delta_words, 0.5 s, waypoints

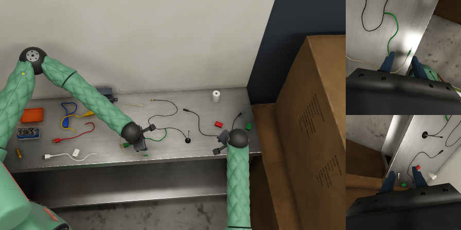R 261 1439 743, -9 93 36, -71 -32 63, 46. L -116 1511 782, 21 95 22, 22 17 -96, 46. Camera 1624, 1 85 53, 100 -2 0

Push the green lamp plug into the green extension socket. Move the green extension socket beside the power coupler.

R right 124 down 82 away 141 tipaway 3 ccw 13 tipright 18 L left 68 down 26 away 37 tipnear 11 tipleft 15
